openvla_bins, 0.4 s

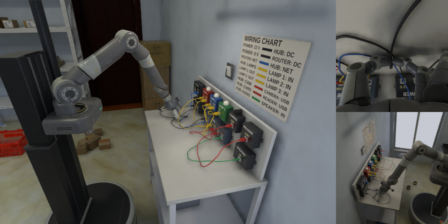R 88 36 1394, 50 74 45, -6 -49 87, 2, tips 0 -15 158, 30 126 156, 0 10 160, -30 122 160. Camera 671, -1 -89 -45

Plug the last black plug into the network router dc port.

120 118 123 128 128 128 0 128 131 128 128 128 128 128 124 128 128 128 128
